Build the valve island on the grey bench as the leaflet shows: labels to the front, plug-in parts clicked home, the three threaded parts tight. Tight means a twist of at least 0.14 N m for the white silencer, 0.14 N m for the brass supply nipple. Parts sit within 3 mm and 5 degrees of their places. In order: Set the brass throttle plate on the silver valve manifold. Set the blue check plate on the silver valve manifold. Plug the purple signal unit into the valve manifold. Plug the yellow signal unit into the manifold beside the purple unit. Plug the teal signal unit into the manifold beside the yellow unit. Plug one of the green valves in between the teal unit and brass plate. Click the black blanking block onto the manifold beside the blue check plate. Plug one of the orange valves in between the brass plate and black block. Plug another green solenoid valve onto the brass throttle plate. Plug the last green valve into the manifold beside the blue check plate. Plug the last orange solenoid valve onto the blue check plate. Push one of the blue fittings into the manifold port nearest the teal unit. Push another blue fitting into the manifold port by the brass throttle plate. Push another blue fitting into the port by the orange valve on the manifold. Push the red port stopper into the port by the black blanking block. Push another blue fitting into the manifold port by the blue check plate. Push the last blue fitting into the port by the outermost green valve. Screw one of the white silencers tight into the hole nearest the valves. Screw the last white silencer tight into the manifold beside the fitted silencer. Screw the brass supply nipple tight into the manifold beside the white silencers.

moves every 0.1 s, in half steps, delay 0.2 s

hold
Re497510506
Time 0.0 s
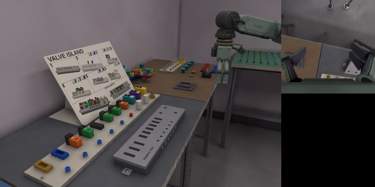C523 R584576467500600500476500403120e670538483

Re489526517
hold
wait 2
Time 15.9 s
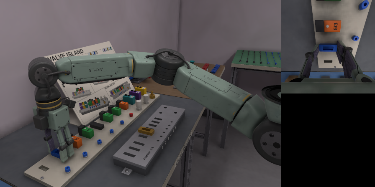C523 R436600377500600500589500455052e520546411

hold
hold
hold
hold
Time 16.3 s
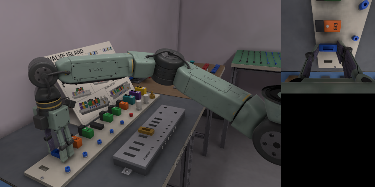C523 R436600377500600500589500455051e520546411

R500482500
R503464501
R516450507
R530448518e526480518
R555454529
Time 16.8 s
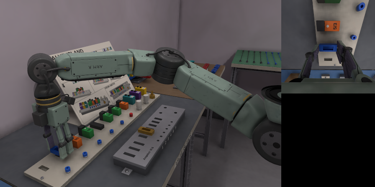C523 R437595377500600500589500455051e521543411

R577466540
R588476548
R591484550
R594492551
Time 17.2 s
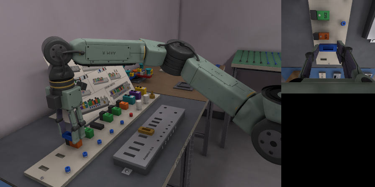C523 R450586384499600500589501455051e535538421

R596496550
R594500551
R593502549e592508538
R592506547
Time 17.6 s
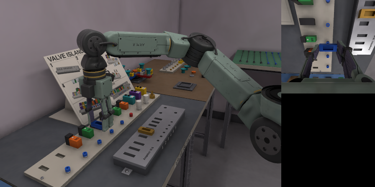C523 R468584394499600500589501455051e550536430

R591508548
R591510548
R591512548
R578514542
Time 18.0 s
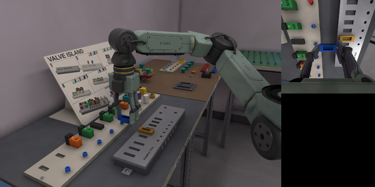C523 R490585406499600500589501455051e577539438

R568516536
R553516530e557524505
R540518523
R526518513
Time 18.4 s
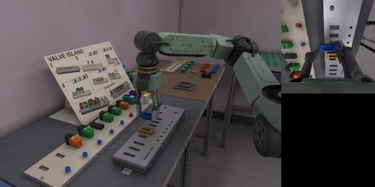C523 R505588414499600500589501455051e591541439

R509514504
R503508501
hold
R500500500
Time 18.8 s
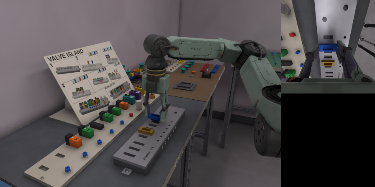C523 R511592417500600500589500455051e598545440

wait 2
R500504500
R500508500
R498508501
R498508501
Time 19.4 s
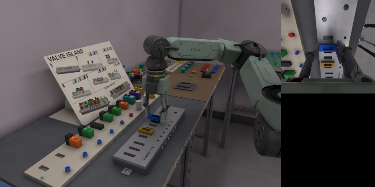C523 R511592417500600500589500455051e598545440

R500508500
R500510500
R500508500
R500506500
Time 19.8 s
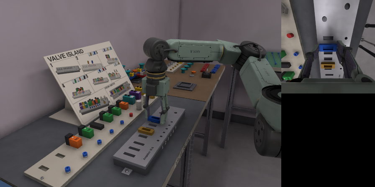C523 R511594417500600500589500455051e598546440

hold
hold
R500504500500500500510
hold
hold
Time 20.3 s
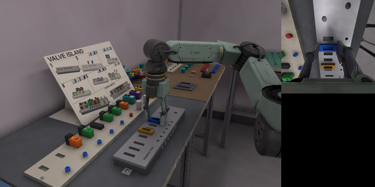C523 R511595417500600500589500455051e598546441

hold
R500490500
R499472503
R495462516
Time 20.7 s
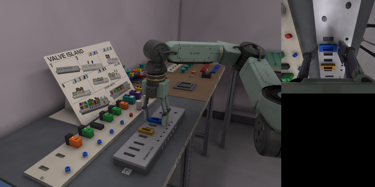C523 R511595417500600500589500455062e598546440

R487460543
R479466569500500500507
R471474589
R468482600
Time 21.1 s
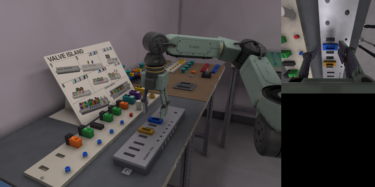C523 R510588422500600500589500455062e597544440

R468486604
R470492603e463510507
R468494607e455512506
R467500602
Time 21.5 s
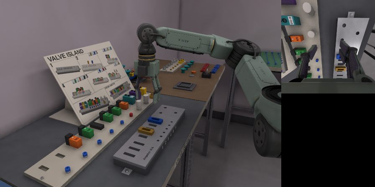C523 R502583445500600499589500455069e589545441

R467502602
R470504599
R475508587
R478512572
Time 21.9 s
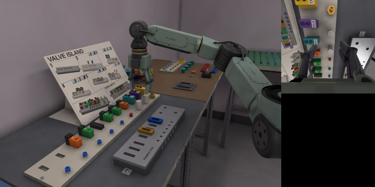C523 R495583468500600499589499455069e576546441

R482514558
R487516539
R492516523
R496514509
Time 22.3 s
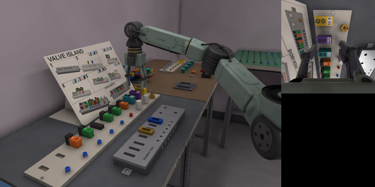C523 R491585481500600499589499455069e568548440

hold
hold
hold
R500520500
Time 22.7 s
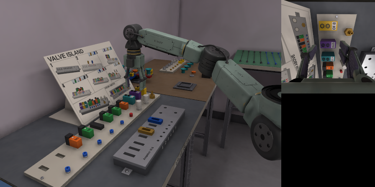C523 R490588484500600500589500455069e566549440

R500540500500500500497
R498546501
R500538500500500500496
R500526500
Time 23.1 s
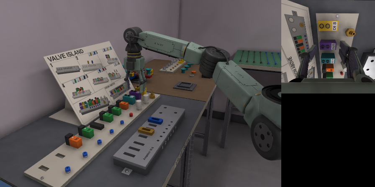C523 R490592484500600500589500455068e567551441

R500514500
hold
hold
R500500500500500500479
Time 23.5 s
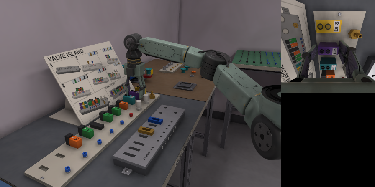C523 R490598484500600500589500455064e568554442

hold
hold
hold
hold
